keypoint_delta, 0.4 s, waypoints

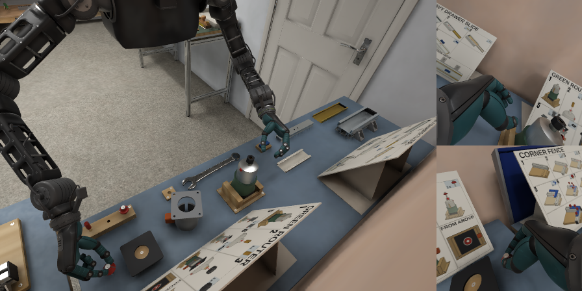R -227 643 190, 71 69 -11, -16 0 -99, 3, tips 15 32 124, 16 57 125, 6 44 73, -10 40 65. L 224 541 532, -35 47 -81, -91 1 40, 30, tips 15 -24 125, 21 -69 125, 4 -69 125, -12 -70 122. Camera 695, 6 71 71, 100 -9 0

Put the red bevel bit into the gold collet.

R500495500499500495501500504t500507498i501495498m500500496r500500496 L500500500504500498496500502t500500500i500500500m500501500r500500500
